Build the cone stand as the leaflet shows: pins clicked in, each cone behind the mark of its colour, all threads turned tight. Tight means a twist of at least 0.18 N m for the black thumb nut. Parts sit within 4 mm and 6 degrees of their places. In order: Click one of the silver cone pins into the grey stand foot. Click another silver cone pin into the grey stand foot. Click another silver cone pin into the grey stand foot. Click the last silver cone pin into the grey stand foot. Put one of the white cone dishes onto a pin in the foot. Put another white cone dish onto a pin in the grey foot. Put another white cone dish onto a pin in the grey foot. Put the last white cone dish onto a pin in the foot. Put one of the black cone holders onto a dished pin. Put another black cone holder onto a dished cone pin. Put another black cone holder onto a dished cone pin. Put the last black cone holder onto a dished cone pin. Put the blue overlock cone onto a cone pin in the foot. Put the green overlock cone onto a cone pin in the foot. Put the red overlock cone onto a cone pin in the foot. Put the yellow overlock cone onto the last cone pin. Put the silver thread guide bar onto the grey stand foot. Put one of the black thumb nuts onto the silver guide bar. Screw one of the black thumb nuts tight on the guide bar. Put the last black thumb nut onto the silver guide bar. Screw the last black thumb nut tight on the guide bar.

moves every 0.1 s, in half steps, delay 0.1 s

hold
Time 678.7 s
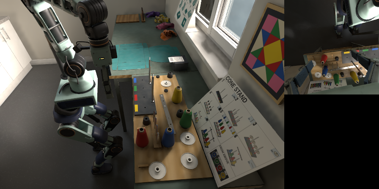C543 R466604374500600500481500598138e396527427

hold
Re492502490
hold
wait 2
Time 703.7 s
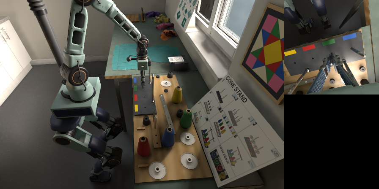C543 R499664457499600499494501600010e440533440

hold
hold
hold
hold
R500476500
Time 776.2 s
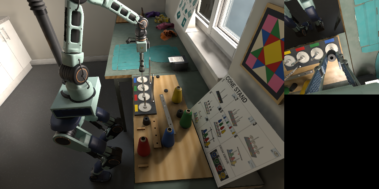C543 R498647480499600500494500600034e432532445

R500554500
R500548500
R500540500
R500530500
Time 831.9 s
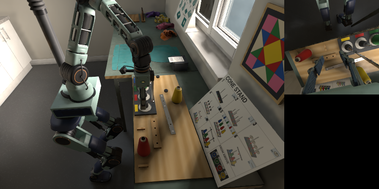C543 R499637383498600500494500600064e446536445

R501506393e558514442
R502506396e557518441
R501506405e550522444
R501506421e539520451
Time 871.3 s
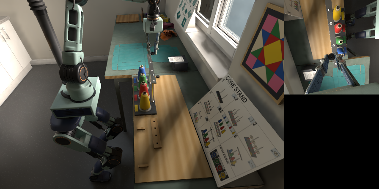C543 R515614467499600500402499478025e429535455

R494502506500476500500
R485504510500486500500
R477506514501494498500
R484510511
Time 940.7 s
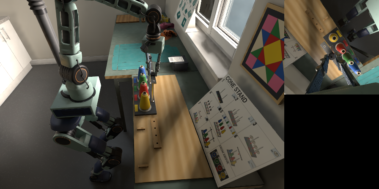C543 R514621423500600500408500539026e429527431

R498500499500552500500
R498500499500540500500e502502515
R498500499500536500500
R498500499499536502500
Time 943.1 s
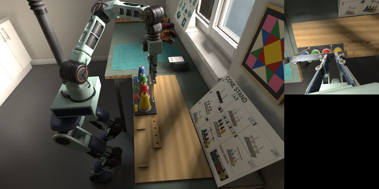C543 R514621424500600500512500401026e448564482

R500498496500522500500
hold
hold
R500500500500500500500
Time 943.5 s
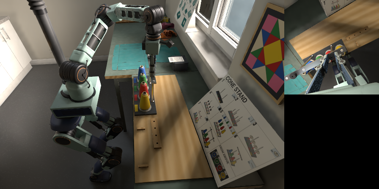C543 R514621424500600500483500401026e451567484

hold
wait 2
R499498497498452499510
R500498496497406501508
R499498497499392502500
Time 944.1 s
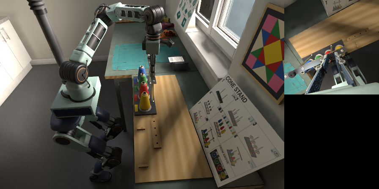C543 R514621424500600500497500400027e449565483

R500500500500390500500e470448468
R499500502500388500500
R500500500499390502500
R500498500499392502500
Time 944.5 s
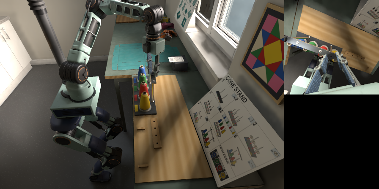C543 R513621423500600500572500431034e442554476

R500498500500390500500
R500500500500392500500
R500500500500390500500e477456444
R500500500500392500500
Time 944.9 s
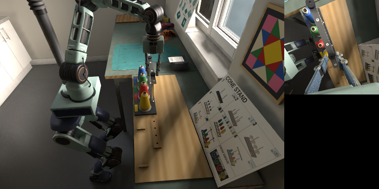C543 R513621423500600499600500507034e436542465

R499500502499392502500
R500500500499390502500
R502498501500390500500
R500498500500392500500e488476439
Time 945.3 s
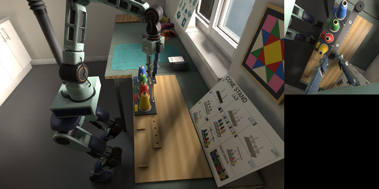C543 R513621423500600499562501579034e432533451

R500500500500392500500
R502502501500392500500
R498500499499392502500e498490461
R500500500499392502500
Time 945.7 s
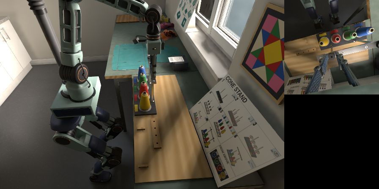C543 R514621423500600499483501599034e429529437

R499500502500390500500
R500500500500392500500
R500500500499392502500e502500489
R502500501499390502500
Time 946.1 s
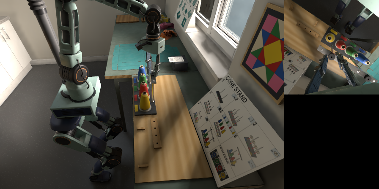C543 R513621423500600499416501554034e429527431

R500500500502398501500
R498500499500436500500
R500500500500484500489
R500500500500540500500
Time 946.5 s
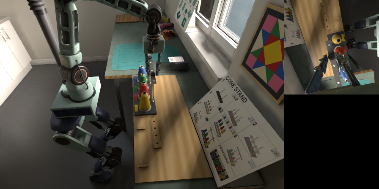C543 R514621423500600499401500488034e429527428

R500500500500582500500e501502514
R498500499500598500500
R498500499500602500500
R498500499500602500496e500502519
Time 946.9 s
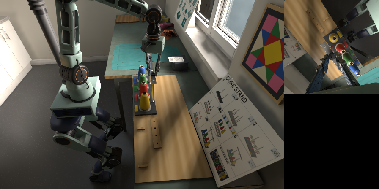C543 R514621423500600499407500537025e429527431

R500500500500602500500
R500500500500602500500e501506526
R500500500500604500500
R498500499500602500500e501510538
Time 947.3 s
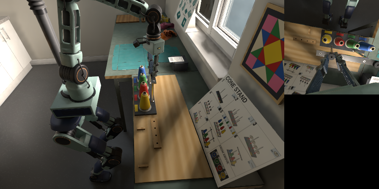C543 R514621423500600500460500592025e430528435

R498498499498602499500
R499498497498600499500e506516552
R499498497500602500500
R499498497500600500500
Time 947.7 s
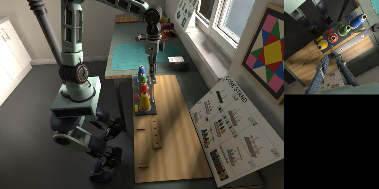C543 R514621424500600500536500593025e430531445

R499498497498600499500e514530567
R499498497498602499500
R499498497498596499490
R499498497500578500500
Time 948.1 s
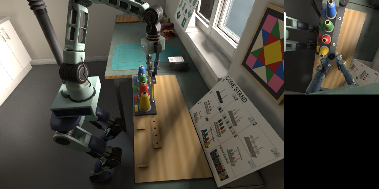C543 R514621424500600500591500542025e433537458

R499498497500554500500
R499498497500536500500
R499498497500522500500
R499498497500516500500
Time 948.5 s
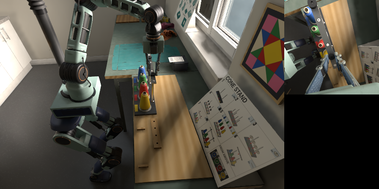C543 R514621424500600500600500497024e436542465

R499498497500514500500e506512513
R499498497500514500500
R499498497499516502500
R499498497499528502500
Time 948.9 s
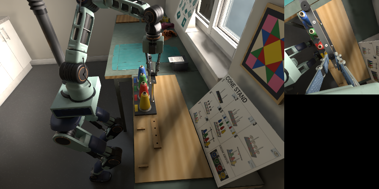C543 R514621424500600500599500486024e437544468

R499498497500538500500
R499498497500532500500
R499498497500522500500
R500500500500494500500
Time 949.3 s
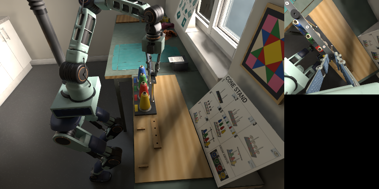C543 R514621424500600500593500464024e439547471

hold
hold
hold
hold
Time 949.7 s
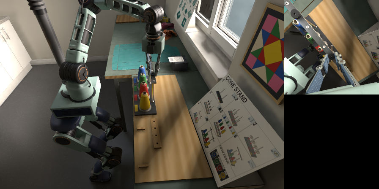C543 R514621424500600500594500466024e439547470

R500500500500510500500
R500500500500520500500
R500500500500526500500
R500500500500524500500
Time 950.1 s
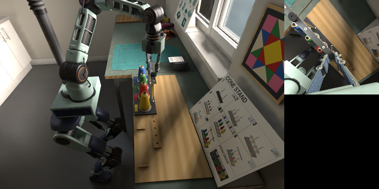C543 R514621424500600500590500457024e439548471

R500500500500516500500
hold
hold
R500500500500500500513
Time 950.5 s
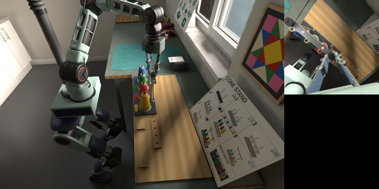C543 R514621424500600500586500449024e440549473

hold
hold
hold
hold
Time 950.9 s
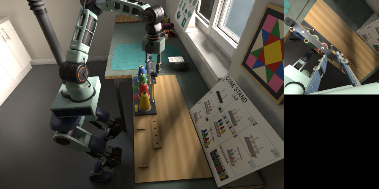C543 R514621424500600500586500450037e440549473

hold
R500474500
R496448500500500500523
R480426498
R464420497e469484493
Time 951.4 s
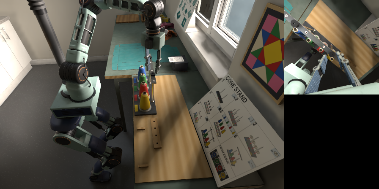C543 R513613424500600500586500450043e439548472

R446432496
R439458496
R445474495
R458482496
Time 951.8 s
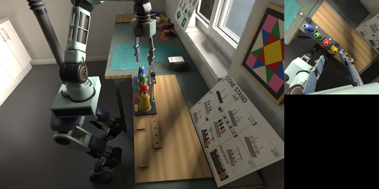C543 R501601423501600500586499449060e429545471

R473490498
R487496499
R494498499
hold
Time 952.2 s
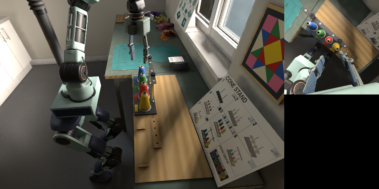C543 R496598422500600500586500449060e425545472

hold
hold
hold
hold
